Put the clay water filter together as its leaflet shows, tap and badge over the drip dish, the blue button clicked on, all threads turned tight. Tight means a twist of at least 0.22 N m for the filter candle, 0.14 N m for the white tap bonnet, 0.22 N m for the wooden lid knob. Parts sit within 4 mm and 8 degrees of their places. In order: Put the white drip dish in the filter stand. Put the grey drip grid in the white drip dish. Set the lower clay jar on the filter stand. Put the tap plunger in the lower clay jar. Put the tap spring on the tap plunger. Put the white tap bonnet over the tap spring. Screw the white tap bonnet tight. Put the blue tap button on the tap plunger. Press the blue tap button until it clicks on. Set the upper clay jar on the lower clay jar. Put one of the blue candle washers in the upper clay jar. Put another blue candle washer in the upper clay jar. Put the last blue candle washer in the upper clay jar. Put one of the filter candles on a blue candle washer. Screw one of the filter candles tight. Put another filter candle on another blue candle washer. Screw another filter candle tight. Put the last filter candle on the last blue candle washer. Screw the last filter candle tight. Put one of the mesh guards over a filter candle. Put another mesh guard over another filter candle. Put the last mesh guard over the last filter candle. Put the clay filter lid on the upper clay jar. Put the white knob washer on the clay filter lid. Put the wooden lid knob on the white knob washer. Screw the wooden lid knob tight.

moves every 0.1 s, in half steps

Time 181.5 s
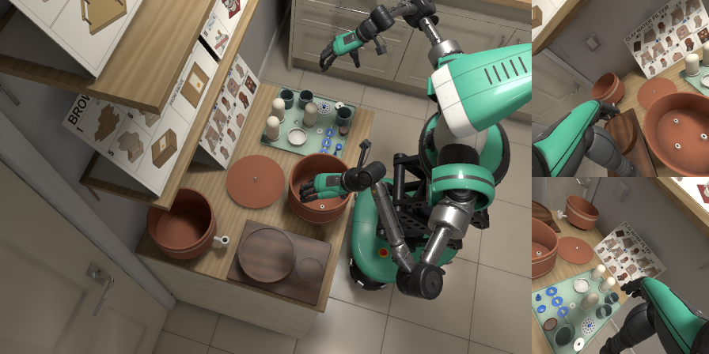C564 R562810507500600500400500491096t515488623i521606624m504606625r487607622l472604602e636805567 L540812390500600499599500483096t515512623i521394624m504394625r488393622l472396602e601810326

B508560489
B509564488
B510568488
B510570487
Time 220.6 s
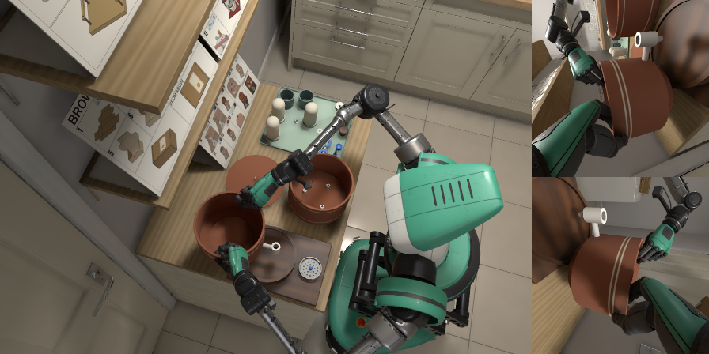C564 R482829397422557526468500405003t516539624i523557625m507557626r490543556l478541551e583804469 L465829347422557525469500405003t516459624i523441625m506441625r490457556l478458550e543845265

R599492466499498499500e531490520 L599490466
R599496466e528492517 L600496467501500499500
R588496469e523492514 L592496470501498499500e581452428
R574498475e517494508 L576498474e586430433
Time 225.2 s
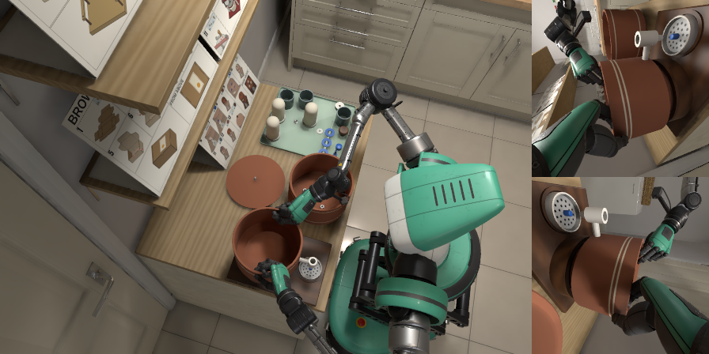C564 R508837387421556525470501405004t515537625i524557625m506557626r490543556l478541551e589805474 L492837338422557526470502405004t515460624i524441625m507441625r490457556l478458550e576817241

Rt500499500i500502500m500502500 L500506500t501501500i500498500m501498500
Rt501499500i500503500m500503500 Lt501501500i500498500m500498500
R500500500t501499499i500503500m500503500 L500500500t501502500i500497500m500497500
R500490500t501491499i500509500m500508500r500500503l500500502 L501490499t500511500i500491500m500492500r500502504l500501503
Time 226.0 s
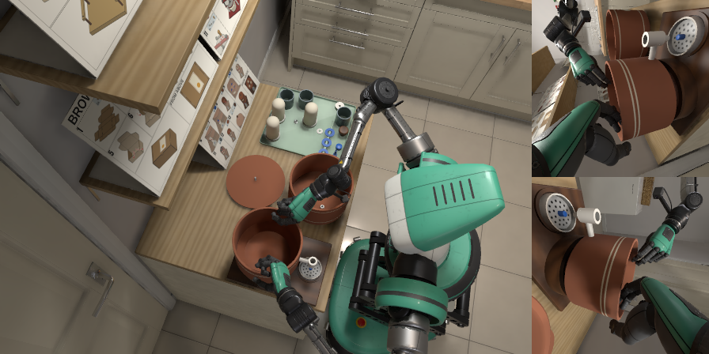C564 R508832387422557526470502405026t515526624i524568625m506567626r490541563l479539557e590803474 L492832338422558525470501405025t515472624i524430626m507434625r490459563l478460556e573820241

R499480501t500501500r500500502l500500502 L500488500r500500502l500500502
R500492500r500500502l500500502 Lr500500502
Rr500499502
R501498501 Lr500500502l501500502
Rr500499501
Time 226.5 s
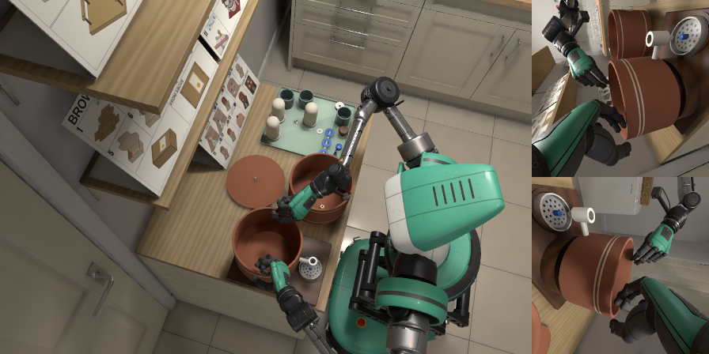C564 R508829388422557526470502405024t515527624i524566625m506567626r490541565l478540559e590802473 L492831338422558525470501405024t515473624i524434626m507434625r490459566l479460559e573821242

hold
Ll500501501
L501500501
R500500500
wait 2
Rt500499501i500502501m500499499
Rt499491502i499512503m499492494
Rt499477502i497526502m499479476
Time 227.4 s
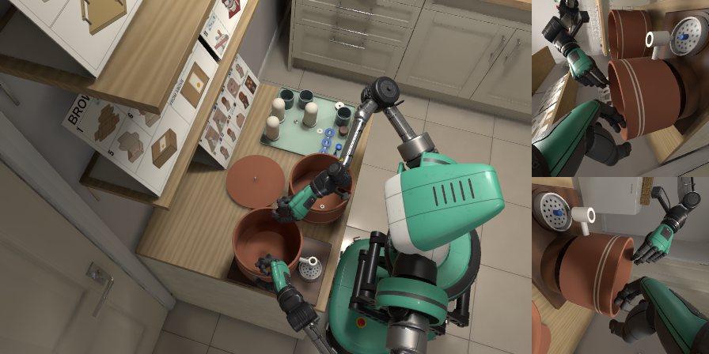C564 R508829388422557526470502405025t515526625i524568626m506566625r490540566l478540559e590802473 L492831338422558525470501405024t515473624i524434626m507434625r490459566l478461560e573821242

Rt500467499i494532498m499478460
Rt501470497i495526496m501487460
Ri494514497m501498478
Rt500492498i496506498m501499491
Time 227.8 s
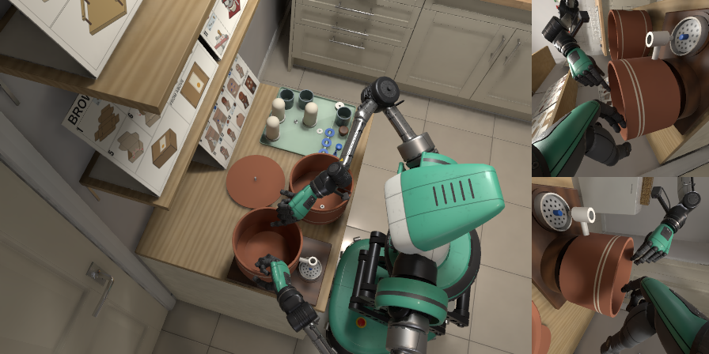C564 R508829388422557526470502405069t515490624i517605624m506543579r490540566l478540559e590802473 L492831338422558525470501405024t515473624i524434626m507434625r490459566l478461560e573821242

Rm500500495
hold
R508492508497502497500t500505501i500495501m500501498 L499492499500502497500
R521476527493502490500t500511501i500489501 L497480492500502489500
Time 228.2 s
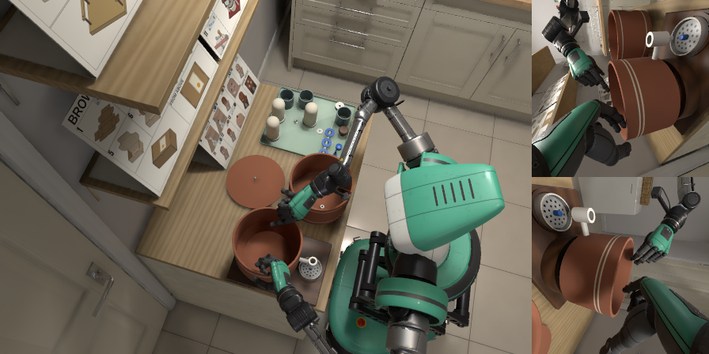C564 R508829388423558526469501405069t515489623i515603625m506543574r490540566l478540559e591802474 L492831338423558525470502405024t515473624i524434626m507434625r490459566l478461560e572822242

R537474551490504484500t500512501i500488501 L494474483501502479500
R552488572490504482500t500513500i500491499e578512544 L493476479500502472500
R561506583492504483500t500512500i500491499 L493482476499502467500
R564512586492502483500t500513500i500489500 L493486473499502465500
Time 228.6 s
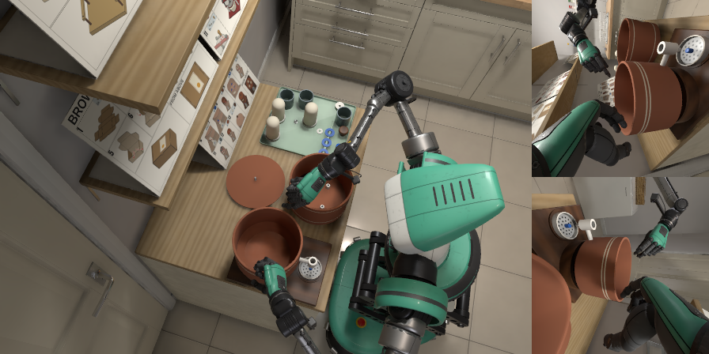C564 R517827399429566524467499405048t515503624i515590625m506543575r490540566l478540559e605805482 L491827334433569527469507405024t515473624i524434626m507434625r490459566l478461560e561835247

R564514586490502482500t500513500i500487500 L491488466499502465500
R565514585490504482500t500511500i500487500 L491488460499502465500
R565516585490504482500t500509500i500488500 L489488455500502466500
R564516586492504480500t500508500i500488500 L489490449500502466500
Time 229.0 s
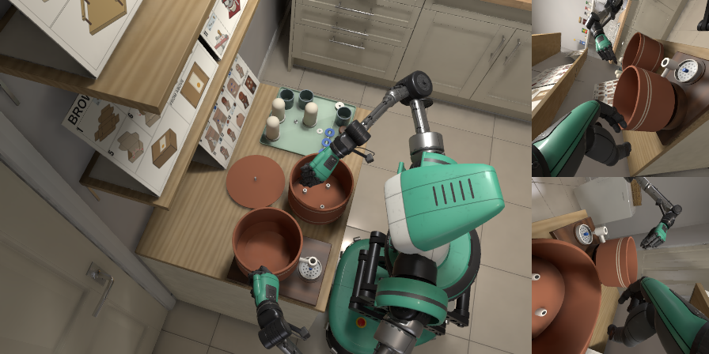C564 R531830418439576520465496406024t515519624i515573625m506543575r490540566l478540559e625815489 L490825326455585528470515406024t515473624i524434626m507434625r490459566l478461560e554837252

R564514586492504480500t500509500i500495500 L487492451500502466500
R564514586492504480500t500505500i500495500 L490494456499504465500
R564516589490504482500t500506498i501492498m500500499r500500499 L490494462499504465500
R564516589490504482500t500501500i500498500r499500500 L490494465500502466500
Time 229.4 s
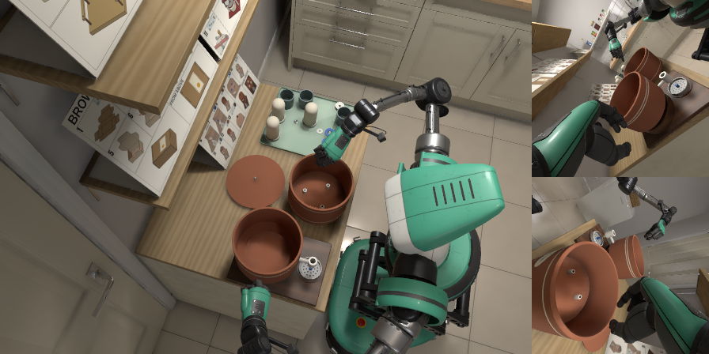C564 R545833436449585516462495408011t515527624i515564625m506543574r490540566l478540559e644824488 L489824317478593529472523407024t515473624i524434626m507434625r490459566l478461560e548837257

R565516588492502480500t500504499i500496499r500501500e568536483 L493496473499500473500
R564514586492502480500t501513497i502488497m500500498r500501498l501500498e557534480 L496498484
R561526583492504480500t500499500i500501500m500500501r500500501l501499500e551534477
R555542578492504483500t500505499i500496499m500500499r500500499l500500499e548532475
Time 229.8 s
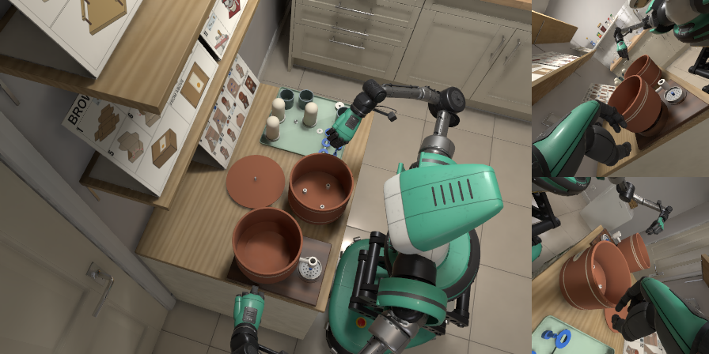C564 R556837451459590512460493409000t516535622i517556623m506543573r490541565l479540558e657832484 L488823313489595529475526407024t515473624i524434626m507434625r490459566l478461560e544836260

R542566559494502486500t499494502i498509502m500500501r500500501l500500501e544528476
R525586534497502492500l500500501e541522476 L503498500500500500500
R511596514r500500501e537516477
R503590503e527512482
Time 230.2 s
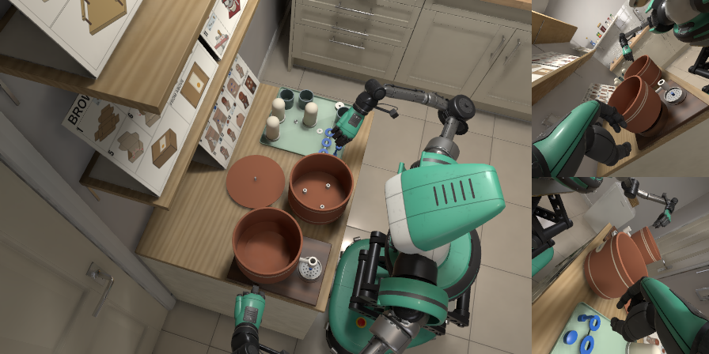C564 R564854461466594509458493410008t515530624i515564625m506543574r490540566l479539559e666837479 L489823313489595529475525407024t515473624i524434626m507434625r490459566l478461560e545836260

R500570500e518504487
R500550500e511506492 L500500500
R500530500e507502496
R500514500
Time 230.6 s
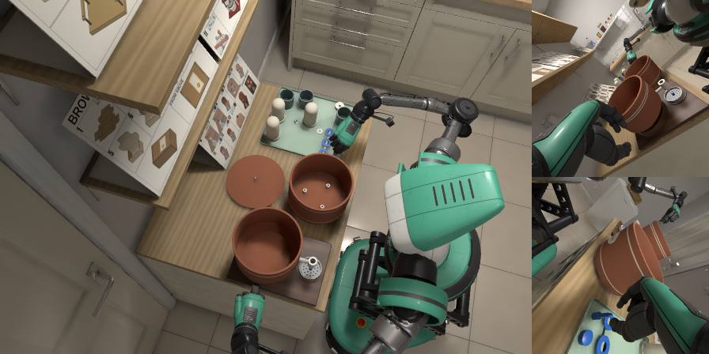C564 R564865461466594509458493410009t515530624i515564625m506543574r490540566l479539560e668838477 L488823313489595529475525407024t515473624i524434626m507434625r490459566l478461560e545836260

R501506499
hold
R500500500
hold
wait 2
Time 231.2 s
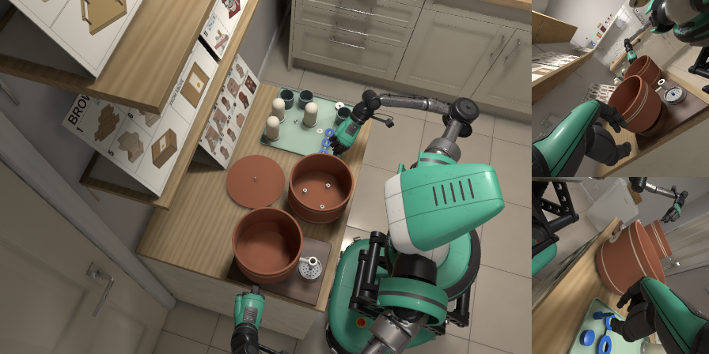C564 R564866461466594509458493410009t515530624i515564625m506543574r490540566l479539560e669837477 L488823313489595529475525407024t515473624i524434626m507434625r490459566l478461560e545836260

R501516501
R501530501
R501532501
R500522500t500503500i500498500
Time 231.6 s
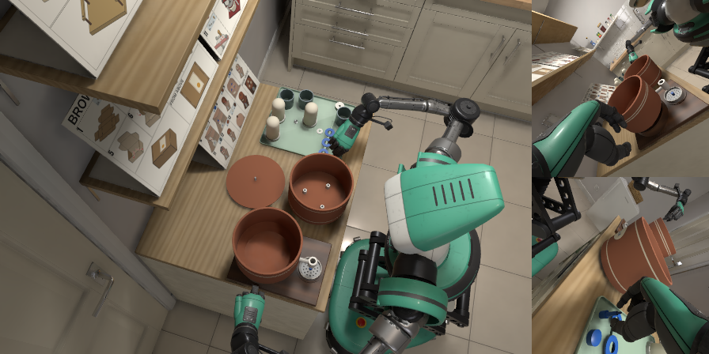C564 R564871462466594509458493410009t515530624i515564625m506543574r490540566l479539560e670837476 L488823313489595529475525407024t515473624i524434626m507434625r490459566l478461560e545836260

R500512500t500505500i500496500
R500504500t500505500
Rt500504500i500496500
R500500500t500504500i500496500
